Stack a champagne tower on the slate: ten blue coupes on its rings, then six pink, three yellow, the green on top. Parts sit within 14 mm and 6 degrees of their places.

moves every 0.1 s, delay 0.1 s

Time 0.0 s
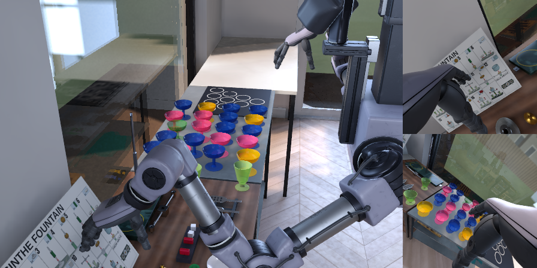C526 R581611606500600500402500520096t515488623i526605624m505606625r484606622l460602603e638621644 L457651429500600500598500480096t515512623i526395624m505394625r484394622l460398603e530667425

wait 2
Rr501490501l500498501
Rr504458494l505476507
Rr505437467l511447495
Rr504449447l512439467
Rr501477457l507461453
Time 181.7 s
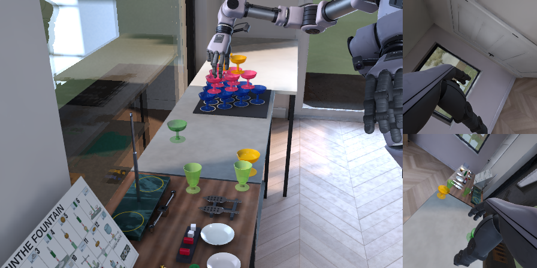C526 R521627645500600500463500407089t515495624i525598625m505599625r489540566l473538560e606581653 L573573398498581442559548565096t515512623i526395624m505394625r484394622l460398603e620618438

R503505488500503500500
R506511474500507500500
R510517462500509500500
R511520455499509500500
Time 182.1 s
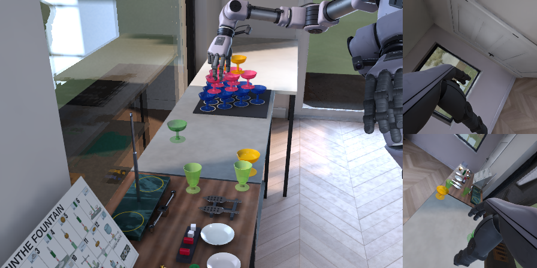C526 R523629640500600501459501409089t515495624i525598625m505599625r489540566l473538560e610581654 L573573398499581442559548565096t515512623i526395624m505394625r484394622l460398603e620618438

R512522451499510500500
R512523449499510500500
R512523449500510501500
R512523449500510501500
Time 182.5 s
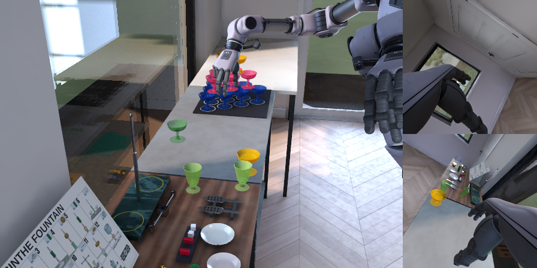C526 R527638621501600500446501416089t515495624i525598625m505599625r489540566l473538560e618587653 L573573398499581442559548565096t515512623i526395624m505394625r484394622l460398603e620618438

R513522450500510500500
R512521450500510500500
R512522449500510500500
R512523449500510500500
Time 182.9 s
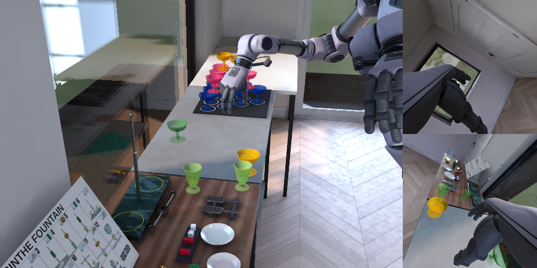C526 R533648597500600500433500426089t515495624i525598625m505599625r489540566l473538560e626614630 L573573398499581442559548565096t515512623i526395624m505394625r484394622l460398603e620618438

R512522450500510500500
R512522450500510500500
R512522452500510500500
R511521457501510500500
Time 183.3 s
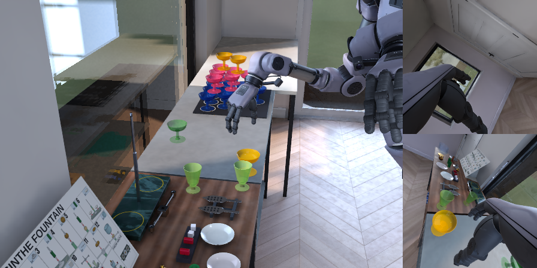C526 R537657579500600499424500435089t515495624i525598625m505599625r489540566l473538560e632627604 L573573398499581442559548565096t515512623i526395624m505394625r484394622l460398603e620618438

R507519470501508500500
R504517483501506500500
R502510494
R501504498500501500500
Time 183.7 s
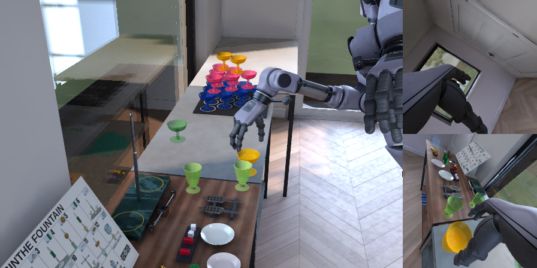C526 R540665566500600500417500444089t515495624i525598625m505599625r489540566l473538560e638630578 L573573398499581442559548565096t515512623i526395624m505394625r484394622l460398603e620618438

hold
hold
hold
hold
R500500501
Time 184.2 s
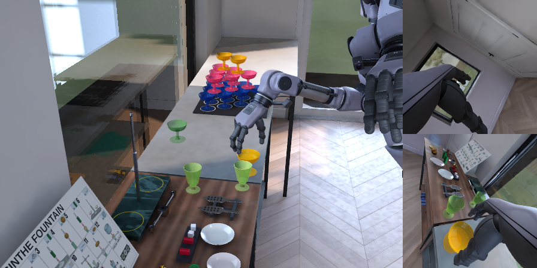C526 R541666565500600500416500445089t515495624i525598625m505599625r489540566l473538560e638630577 L573573398499581442559548565096t515512623i526395624m505394625r484394622l460398603e620618438

R500499502
hold
hold
hold
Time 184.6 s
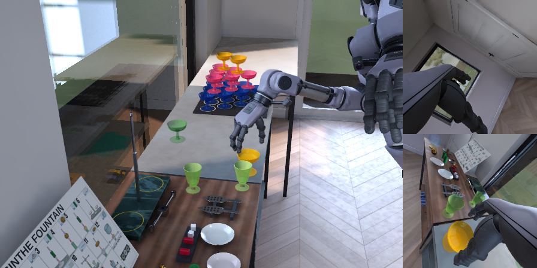C526 R541665566500600500416500445089t515495624i525598625m505599625r489540566l473538560e638630578 L573573398498581442559548565096t515512623i526395624m505394625r484394622l460398603e620618438

R500514500
R500527500t500504500i500497500m500498500
R500527500t500507500i499493500m500495500
R500519500t500507500m500495500
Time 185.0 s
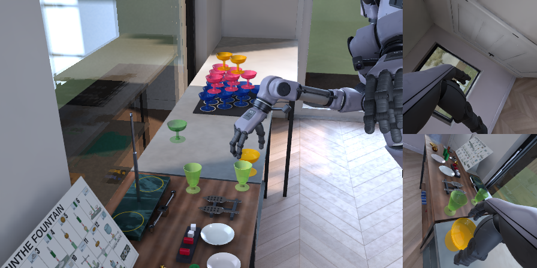C526 R541673566501600500416501445082t515499624i525595625m505597625r489540566l473538560e639630579 L573573398499581442559548565096t515512623i526395624m505394625r484394622l460398603e620618438

R499510500t500507500i499494500m500495500
Rt500507500i499493500m500495500
R500500500t500507500i499494500m500495500
Rt500501500i500499500m500495500
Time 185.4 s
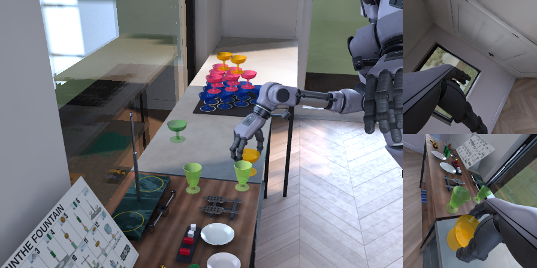C526 R540676566500600500416500445070t515505624i524588625m505591625r489540566l473538560e639630579 L573573398498581442559548565096t515512623i526395624m505394625r484394622l460398603e620618438

Rm500495500
Rt500502500i500498500m500500501
Rt500509501i500495501m500499500r500500499l500500499
Rt500515500i499493500m500496499r500500497l500500497
Rt501518499i499491500m500493498
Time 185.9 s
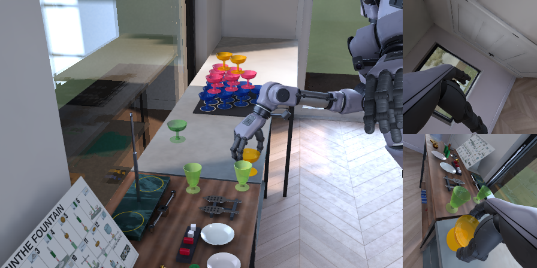C526 R540676566500600500416500445068t515506624i524588625m505589626r489540566l473538559e639630579 L573573398499581442559548565096t515512623i526395624m505394625r484394622l460398603e620618438

R500498500t501516499i499490500m500492499r500500497
R500490500r500500497l500500498
R500480500l500500498
R499469500r500500497l500500498
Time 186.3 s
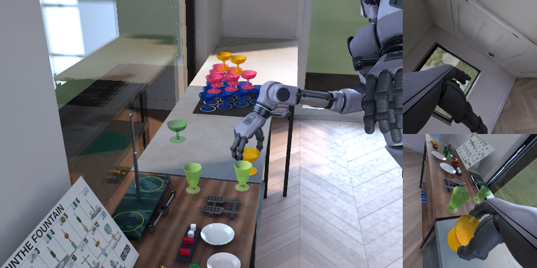C526 R541674566500600500416500445065t515508624i524588625m505588625r489540562l473538556e639630579 L573573398499581442559548565096t515512623i526395624m505394625r484394622l460398603e620618438

R499464500r500501497l500500498
R500475500
Rr500501498l500501498
hold
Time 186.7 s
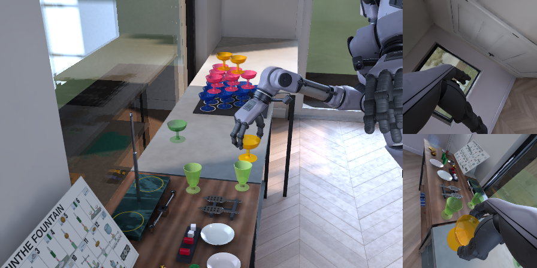C526 R540662566500600500416500445065t515508624i524588625m505588625r488541558l473538554e638630578 L573573398498581442559548565096t515512623i526395624m505394625r484394622l460398603e620618438

Rr500501498l500501498
hold
hold
R494497513500505500500r500501499l500501499
R488494527500510500500
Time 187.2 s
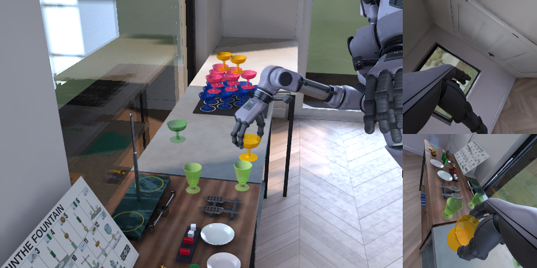C526 R541662566500600500416500445065t515508624i524588625m505588625r488542556l473539551e638630578 L573573398499581442559548565096t515512623i526395624m505394625r484394622l460398603e620618438

R482491541500513500500
R481489546500514500500
R480488552500515500500
R480488553500516500500
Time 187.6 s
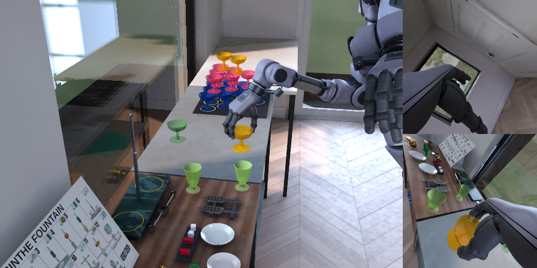C526 R534659580501600500408500460065t515508624i524588625m505588625r488543555l472540551e634629594 L573573398498581442559548565096t515512623i526395624m505394625r484394622l460398603e620618438

R481488554500516501500
R483488553500515501500
R485488554501515500500
R486488554501516500500
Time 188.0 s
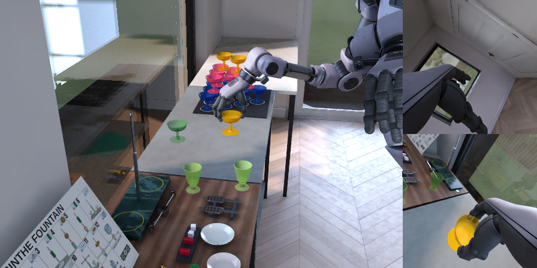C526 R527654603500600499402500481065t515508624i524588625m505588625r488543555l472540551e629621618 L573573398498581442559548565096t515512623i526395624m505394625r484394622l460398603e620618438

R487488554500516500500
R489488555500515500500
R490488555501515500500
R491488556501516501500
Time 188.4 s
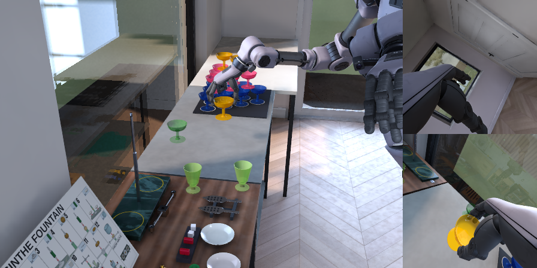C526 R521649625501600499400501503065t515508624i524588625m505588625r488543555l472540551e626609636 L573573398498581442559548565096t515512623i526395624m505394625r484394622l460398603e620618438

R492488555500516501500
R494489555500515500500
R495488555501515500500
R496488556501515500500
